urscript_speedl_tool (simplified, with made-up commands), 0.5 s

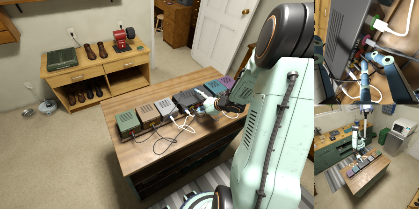R 246 611 516, -27 80 53, 30 59 -74, 69, tips 0 -106 133, 11 -2 144, -10 0 144. Base. Camera 1527, 0 75 67, 100 0 0

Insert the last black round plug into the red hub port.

speedl(in_tool([0.003, -0.007, -0.006, 0.00, 0.00, 0.00]), a=5)
rq_move(158)
set_thumb([0.000, 0.000, 0.000])
set_index([0.000, 0.000, 0.000])
set_middle([0.000, 0.000, 0.000])
set_base([0.000, 0.000, 0.000])
